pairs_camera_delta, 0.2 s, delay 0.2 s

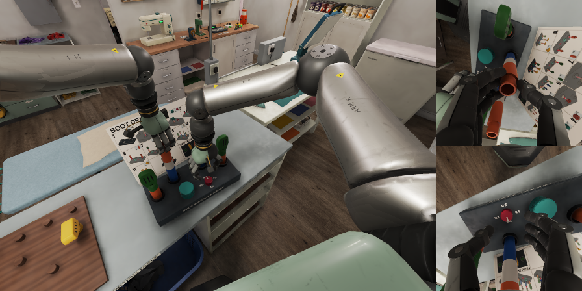R -48 97 686, 0 68 73, -93 27 -24, 54, tips 0 -36 145, 23 35 147, 0 36 147, -23 35 147. L -205 0 631, 3 69 72, -71 -49 50, 27, tips 0 21 144, 23 -14 145, 0 -24 146, -23 -14 145. Base. Camera 1599, 0 -68 -73

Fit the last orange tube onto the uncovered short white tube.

R: position x=-3 y=+40 z=-39 rotation rx=-0.1 ry=+0.0 rz=-0.1 grip=+1 thumb thumb_x=+0 thumb_y=-1 thumb_z=+0 index index_x=+0 index_y=+0 index_z=+0 middle middle_x=+0 middle_y=+0 middle_z=+0 ring ring_x=+0 ring_y=+0 ring_z=+0 | L: position x=-1 y=-11 z=-12 rotation rx=+0.0 ry=-0.7 rz=-0.7 grip=+29 thumb thumb_x=+0 thumb_y=+16 thumb_z=+0 index index_x=+0 index_y=-19 index_z=+1 middle middle_x=+0 middle_y=-14 middle_z=+0 ring ring_x=+0 ring_y=-19 ring_z=+1 | base forward=+0 left=+0 turn_left=+0.0
